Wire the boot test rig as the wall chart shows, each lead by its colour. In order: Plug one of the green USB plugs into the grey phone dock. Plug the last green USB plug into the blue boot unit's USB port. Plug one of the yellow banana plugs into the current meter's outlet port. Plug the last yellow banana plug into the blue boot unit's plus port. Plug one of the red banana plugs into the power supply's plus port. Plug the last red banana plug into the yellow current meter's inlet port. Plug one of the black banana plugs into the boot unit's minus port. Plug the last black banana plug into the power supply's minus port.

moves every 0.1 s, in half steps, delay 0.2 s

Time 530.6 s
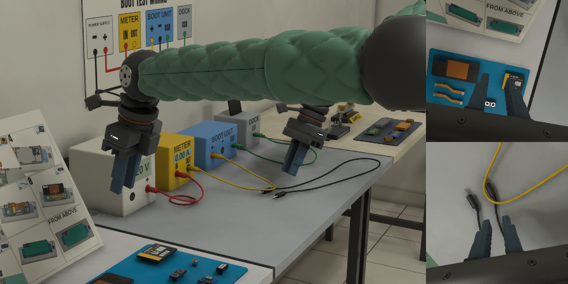C516 R547641666463591479453501588018e660546752 L459611553478597512549500587026e560536456

hold
R501506498502498501500
R500518497
R500530497503498500500
R500534497
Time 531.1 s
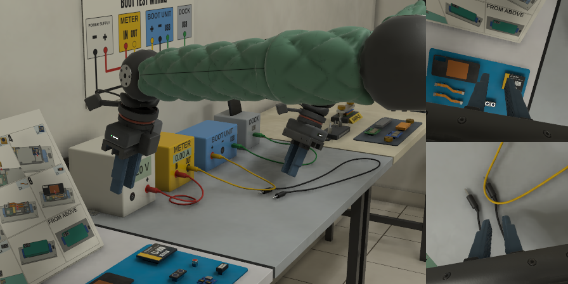C516 R547642666463591480453500588018e659546752 L459611553478597512549500587026e560536456

R500528497502498501500
R501516498
R503506500
R501498498
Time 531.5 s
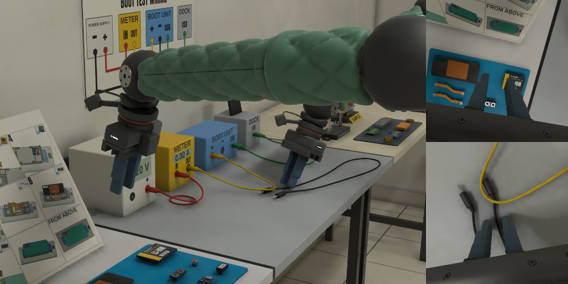C516 R546649666463591480452499587018e657549751 L459611553478597512549500587026e560536456

hold
R501496498500500500482
hold
hold
hold
